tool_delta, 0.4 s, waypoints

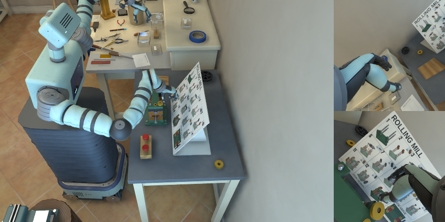R 15 945 903, 0 100 -1, 98 0 19, 28, tips 10 12 104, 13 69 105, 5 36 62. L -138 731 1309, 0 100 0, -99 0 -14, 48, tips 13 -9 104, 17 -69 106, 4 -70 105. Base. Camera 1113, 0 75 66, 100 0 0

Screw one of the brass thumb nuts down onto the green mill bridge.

R516473501500500500496t502501500i500496500m500501500 L499499500500500500501t500500500m500500500 B500500500
